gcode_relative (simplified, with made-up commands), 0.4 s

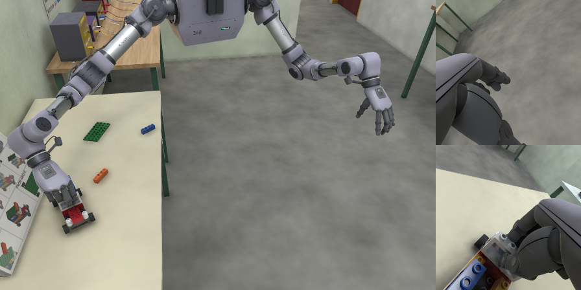R 500 -650 79, 11 4 -99, 89 43 12, 0, tips 15 44 124, 21 57 124, 5 53 125, -12 43 56, -28 41 51. L 592 425 134, 0 0 -100, -100 0 0, 96, tips 15 12 123, 26 -105 124, 5 -106 125, -16 -106 122, -40 -102 103. Base. Camera 1315 -492 846, -72 30 -62, 39 92 0

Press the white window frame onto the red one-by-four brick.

T1 G91 G1 X-0.9 Y-0.4 Z-4.5
